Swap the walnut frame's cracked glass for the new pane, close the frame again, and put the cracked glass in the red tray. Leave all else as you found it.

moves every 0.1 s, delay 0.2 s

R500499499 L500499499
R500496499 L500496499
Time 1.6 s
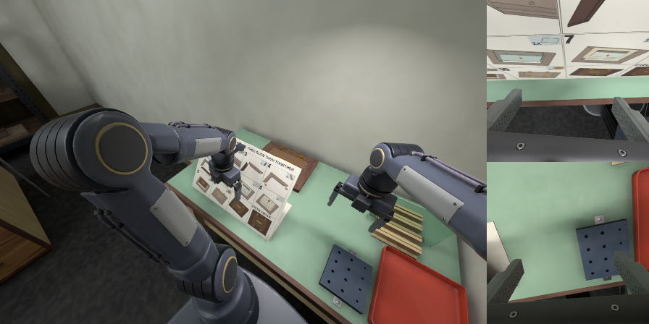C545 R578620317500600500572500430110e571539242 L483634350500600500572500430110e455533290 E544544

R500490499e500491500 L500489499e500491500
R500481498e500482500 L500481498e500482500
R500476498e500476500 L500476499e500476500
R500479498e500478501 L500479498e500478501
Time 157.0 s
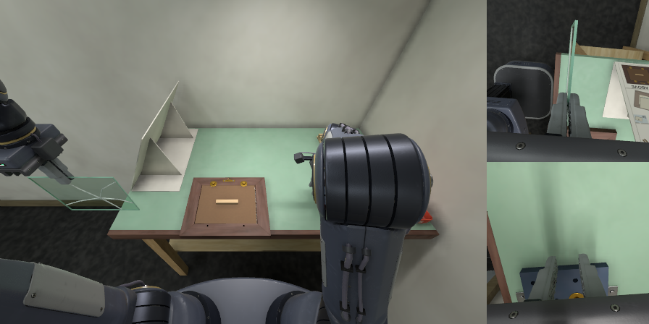C546 R564630343499600500499500600026e533536280 L390585318500600500500500600002e435530254 E500546

R538506501
R533507500
R520505499
R508501499
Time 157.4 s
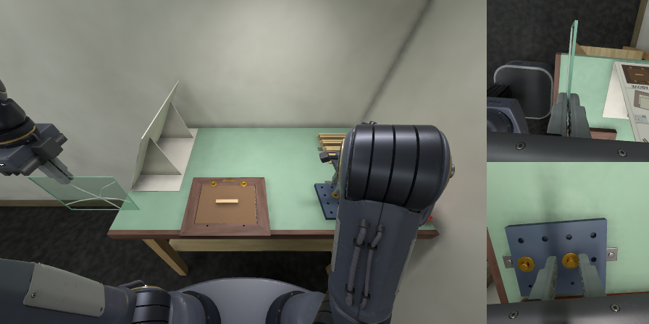C546 R583631344499600500499500600026e543537287 L390585318500600500500500600002e435530254 E500546

Re496502504
hold
hold
R497507500500501500500
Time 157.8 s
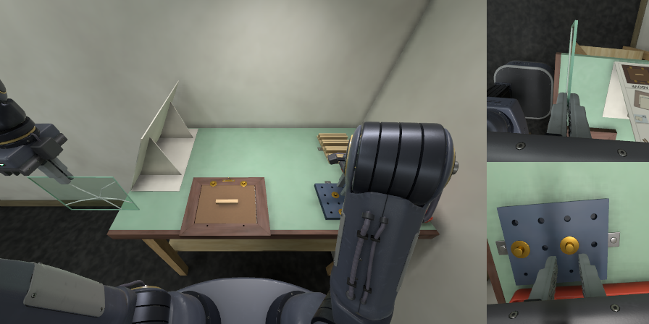C546 R588632344499600500499500600026e545538289 L390585318500600500500500600002e435530254 E500546

R494514501
R494517502499501500500
R497514501
R498511500
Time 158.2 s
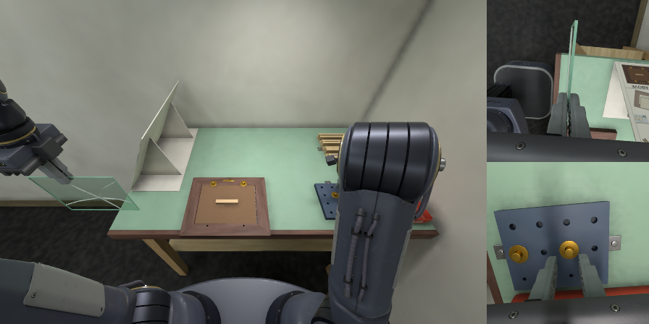C546 R587635344500600500500500600026e544539291 L390585318500600500500500600002e435530254 E500546

R500508499
hold
R500501499
hold
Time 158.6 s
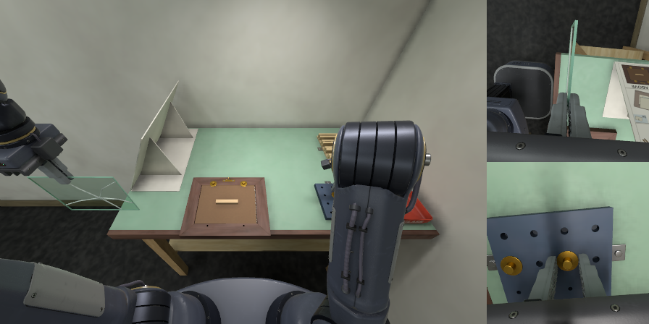C546 R586640345500600499500501600026e544540293 L390585318500600500500500600002e435530254 E500546

hold
R501500499500500499474
hold
hold
hold
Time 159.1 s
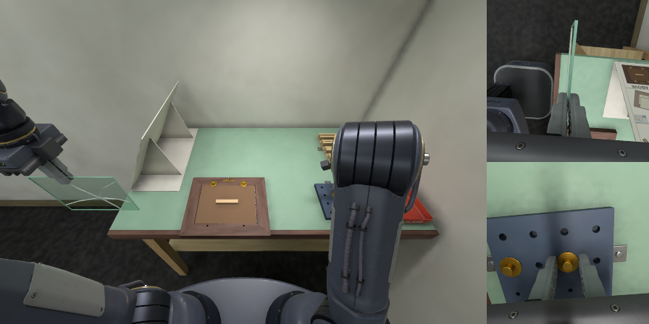C546 R586641345500600499500501600026e543540294 L390585318500600500500500600002e435530254 E500546

hold
hold
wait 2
R499492499
R497484498
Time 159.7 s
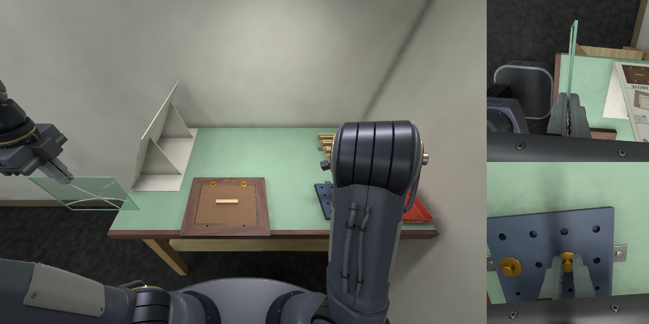C546 R586641345501600499500501600011e543540294 L390585318500600500500500600002e435530254 E500546

R489478496501500501500
R481477493e489490479
R468479489e482490474
R458484486e478491472
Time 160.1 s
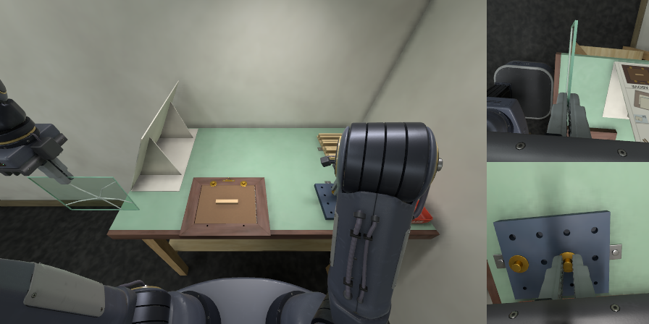C546 R583634344500600500500500600011e543538290 L390585318500600500500500600002e435530254 E500546

R451491485e477493471
R448496484e475496472
R446499484e474498473
R445499483e474499474
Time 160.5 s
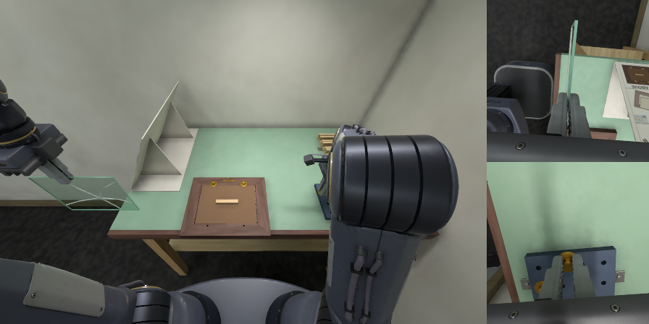C546 R565629339500600501500499600011e535534278 L390585318500600500500500600002e435530254 E500546

R446499484e476501475
R448499484e477503475
R446499484e477505475
R446499484e478506476
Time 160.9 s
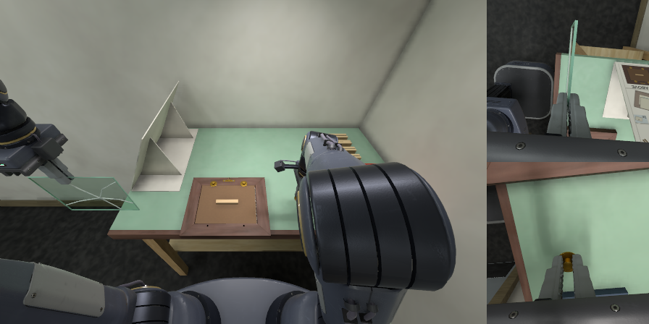C546 R543629333500600500500500600011e524534267 L390585318500600500500500600002e435530254 E500546

R446499484e479507477
R446499484e480508478
R446499483
R448499484e494503484
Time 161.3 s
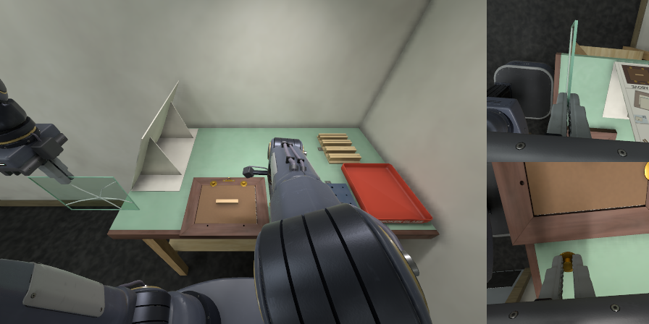C546 R521628326500600500500500600011e515536257 L390585318500600500500500600002e435530254 E500546

R446499484e505497491
R446499484e510495497
R447499484e506497501
R448498484e500500502
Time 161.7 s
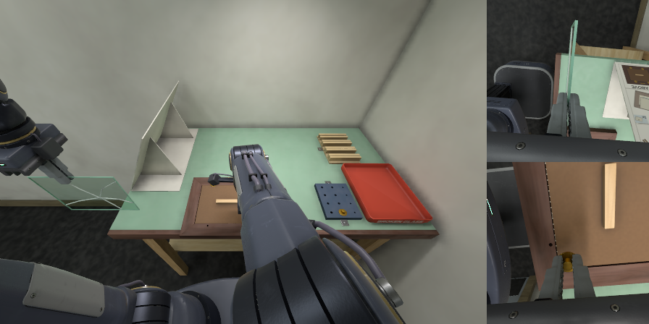C546 R498628320500600500500500600011e511538250 L390585318500600500500500600002e435530254 E500546

R447498484e494503503
R450499485e493504506
R469499490e496502506
R489499496
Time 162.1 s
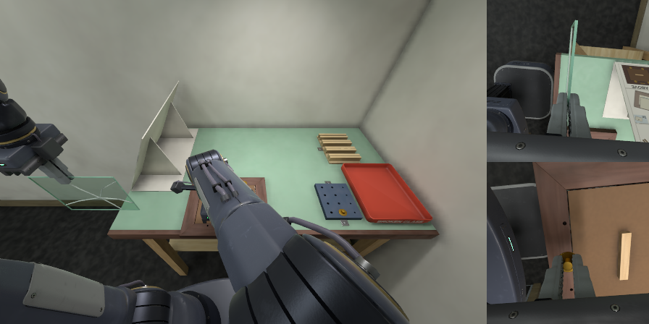C546 R476628314500600500500500600011e511538250 L390585318500600500500500600002e435530254 E500546

hold
hold
hold
hold
